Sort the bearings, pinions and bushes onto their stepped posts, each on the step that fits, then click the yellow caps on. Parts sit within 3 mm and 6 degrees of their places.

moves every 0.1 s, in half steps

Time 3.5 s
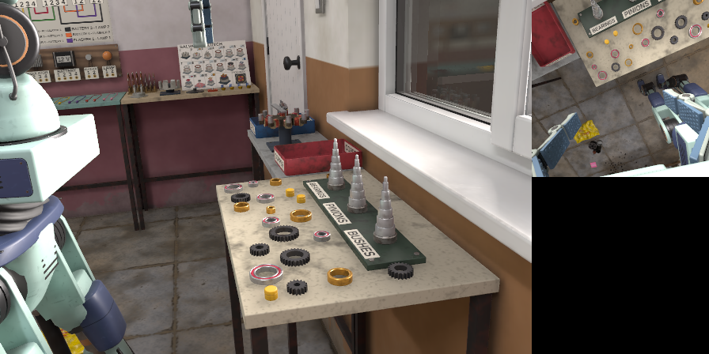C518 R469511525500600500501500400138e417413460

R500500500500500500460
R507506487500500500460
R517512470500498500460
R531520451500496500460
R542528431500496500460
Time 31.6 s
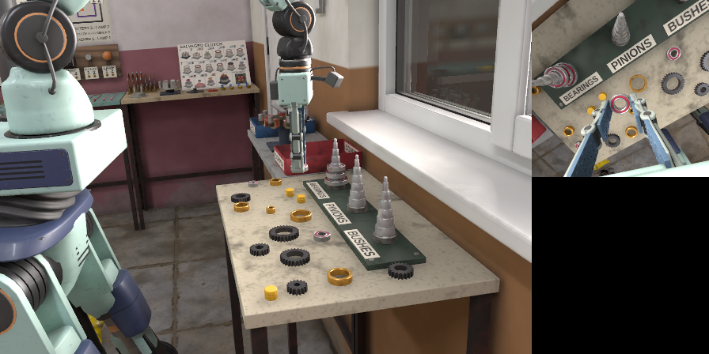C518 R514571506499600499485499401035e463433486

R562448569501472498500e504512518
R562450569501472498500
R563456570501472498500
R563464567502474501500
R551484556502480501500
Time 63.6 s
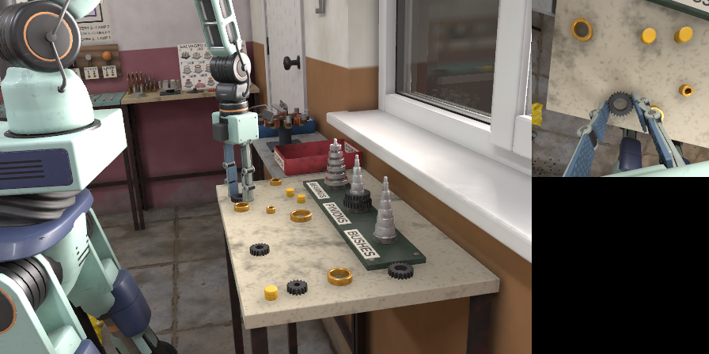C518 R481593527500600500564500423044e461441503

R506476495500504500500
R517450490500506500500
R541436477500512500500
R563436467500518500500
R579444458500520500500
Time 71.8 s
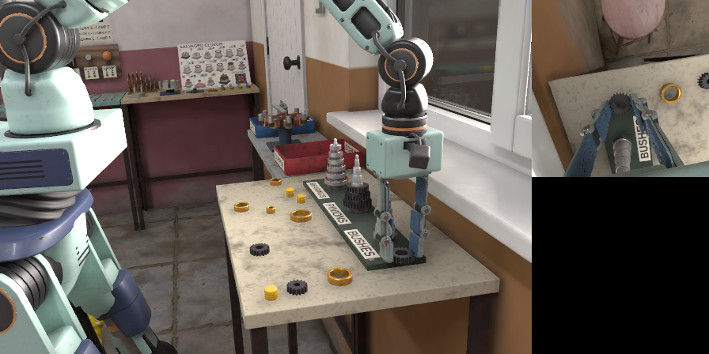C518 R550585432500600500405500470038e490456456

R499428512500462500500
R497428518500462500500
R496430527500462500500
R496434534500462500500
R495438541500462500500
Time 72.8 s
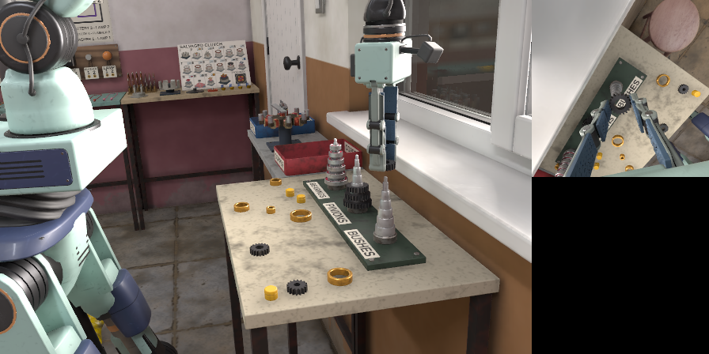C518 R547555456500600500449500414038e475436462

R491492575500462500500
R491496575500462500500
R491498575502462501500
R491500575502462501500
R491500575500462500500
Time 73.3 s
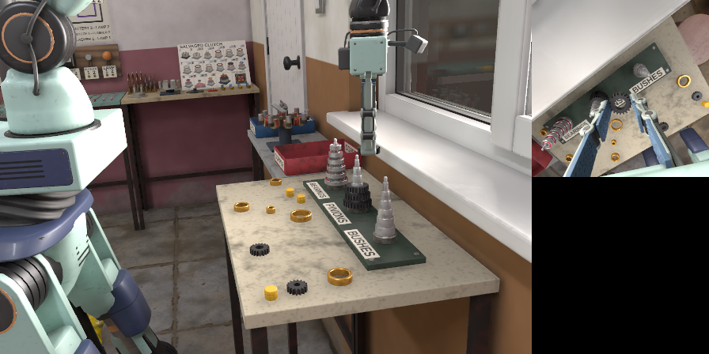C518 R544555476500600500484500401038e472435468

R491502575500462500500
R492506570500464500500
R492510563503464500500
R495516545503472500500
R497518528500482500500
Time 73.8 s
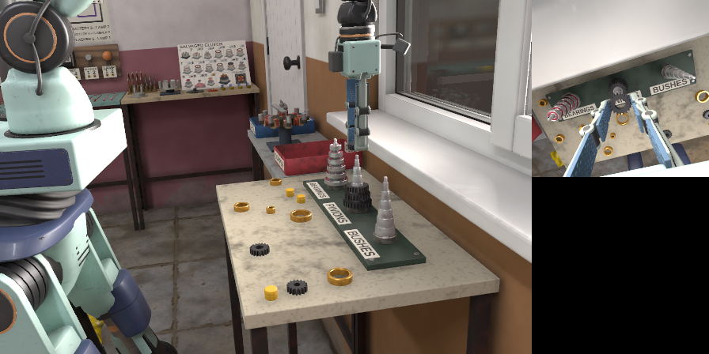C518 R543557492500600500513500401038e473437473

R498510513500492500500
R499502504
hold
R501500498500500500500
R500504500
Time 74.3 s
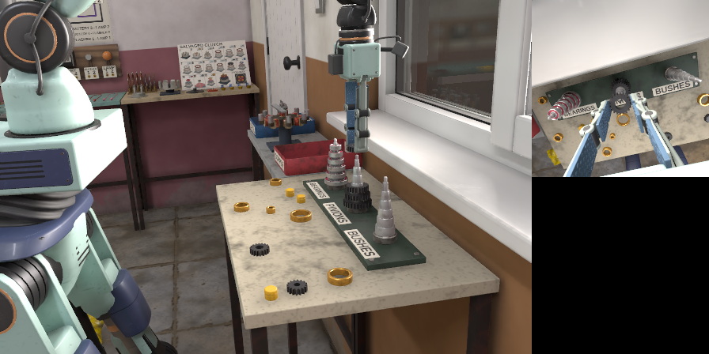C518 R543558494500600500517500401038e474437474

R498522499
R498542499
R500554500
R503552500
R500540500
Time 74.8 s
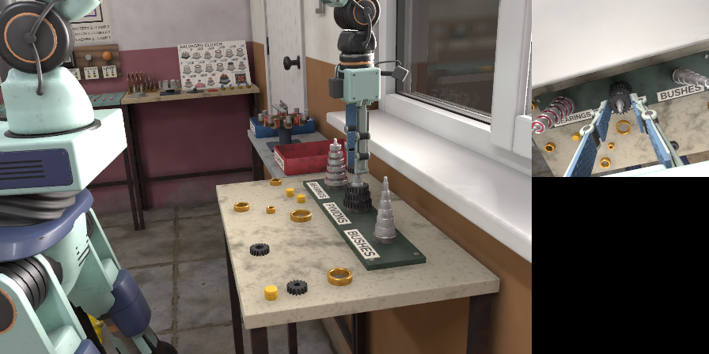C518 R543570493500600500517500401038e478442475

R498528499
R500520500
R500518500
R500510500
hold
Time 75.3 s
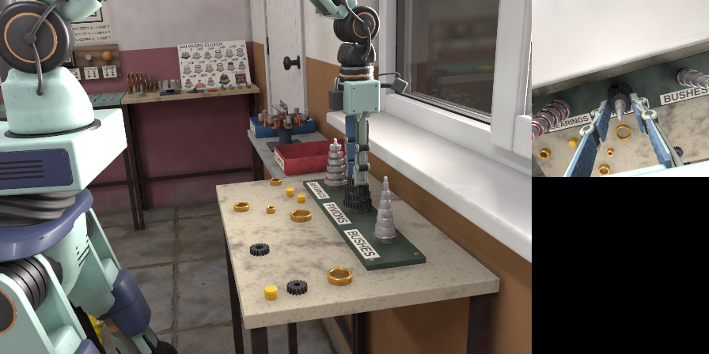C518 R542575493500600500517500401038e480445476

hold
R500502500500500500511
hold
hold
hold
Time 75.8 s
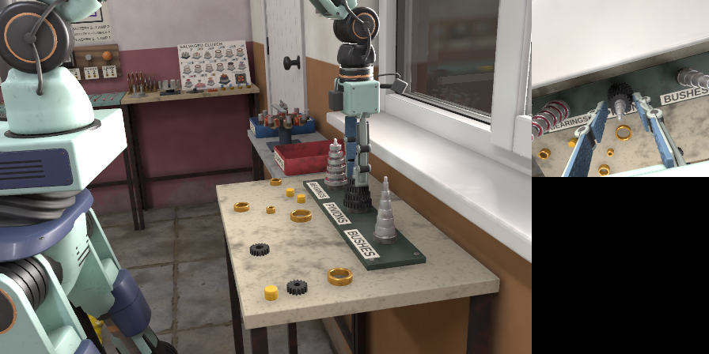C518 R542575493500600500517500401049e480445476

R496488499
R488468499
R467464491
R437480482
R418500466
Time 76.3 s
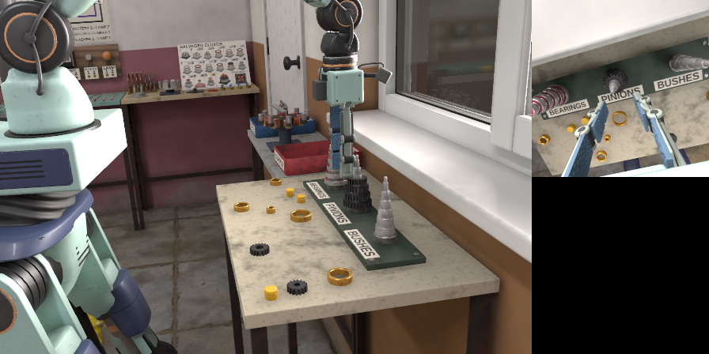C518 R533569491500600500517500401049e474438474

R414516448
R416528435499500502503
R420532433
R422532430
R422532427
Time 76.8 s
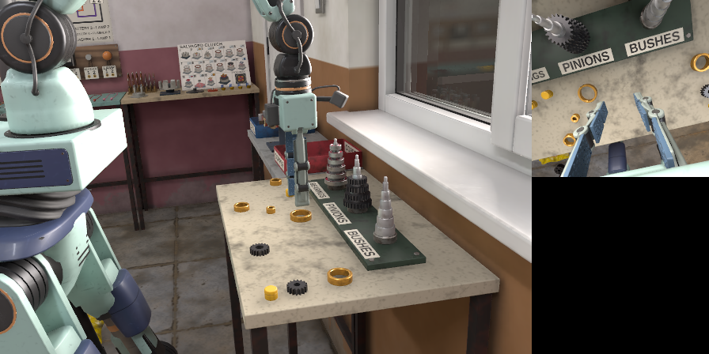C518 R510577473500600500517500401052e468431467

R425534429
R424538431
R436540442
R457540460500500500500
R476532478
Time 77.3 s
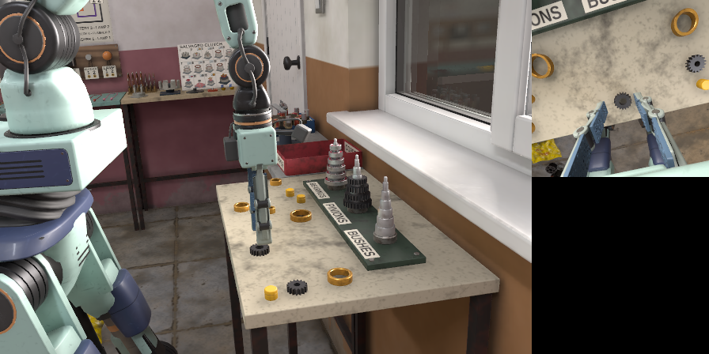C518 R493588458500600500517500401052e470432457

hold
R498502499
hold
hold
R500514500
